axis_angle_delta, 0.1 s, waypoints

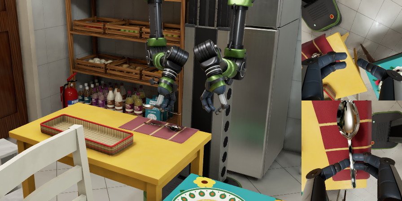R 442 64 74, 0 -9 -100, -100 -3 0, 4, tips 0 -11 129, 12 9 130, -12 10 130. L 455 293 121, 0 0 -100, 46 89 0, 21, tips 0 20 129, 12 -18 131, -12 -18 131. Base. Camera 1774 865 666, -79 -52 -33, -55 84 0

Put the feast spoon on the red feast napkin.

right position: 0.0 0.0 -1.8; rotation: -0.08 -0.76 -0.64 0.3; gripper: 0.0; thumb: 0.0 0.4 -0.2; index: 0.0 -0.4 -0.2; middle: 0.0 -0.3 -0.2
left position: 0.0 0.0 0.1; gripper: 2.1; thumb: 0.0 0.0 0.0; index: 0.0 0.0 0.0; middle: 0.0 0.0 0.0
base: 0.0 0.0 0.0
